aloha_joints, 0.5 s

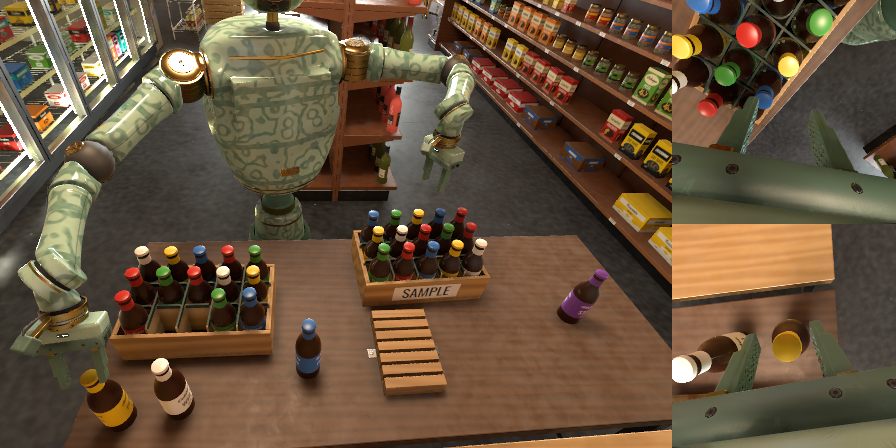R joints 61 53 -55 52 87 -72 28, 585 -558 211, 39 -9 -91, -24 -97 0, 52. L joints 88 69 -87 114 122 -109 -5, 402 341 312, 0 0 -100, -100 -10 0, 52. Torso joints 435. Base. Camera 1049 -310 898, -66 35 -66, 42 90 6
[1.536, 1.211, -1.511, 1.998, 2.136, -1.895, -0.081, 0.47, 1.056, 0.933, -0.954, 0.903, 1.520, -1.248, 0.485, 0.48, 0.435, 0.000, 0.000, 0.000]

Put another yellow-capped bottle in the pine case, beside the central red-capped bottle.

[1.536, 1.211, -1.511, 1.998, 2.136, -1.895, -0.081, 0.47, 1.012, 0.877, -0.950, 0.808, 1.486, -1.149, 0.409, 0.11, 0.435, 0.000, 0.000, 0.000]
